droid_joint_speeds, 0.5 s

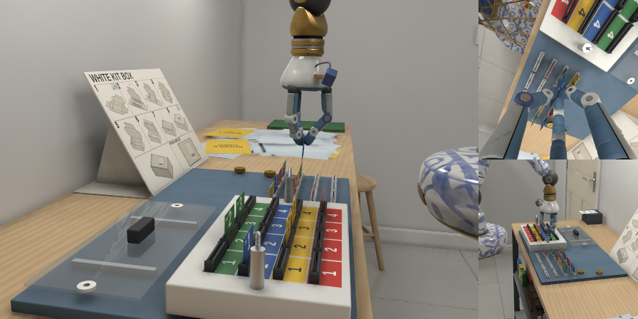R joints -23 21 -34 122 18 41 -23, 431 -40 156, 0 1 -100, 100 0 0, 0, tips 0 -8 146, 6 4 146, -6 4 146. Torso joints 521. Base. Camera 360 818 298, 21 -95 -21, -97 -22 2

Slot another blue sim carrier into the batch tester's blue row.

[-0.38, 0.13, 0.15, -0.22, 0.00, 0.07, 0.56, 1.00, 0.000, 0.000, 0.000, 0.000, 0.000, 0.000, 0.000, 0.000, 0.000, 0.000, 0.000, 0.000, 0.000]
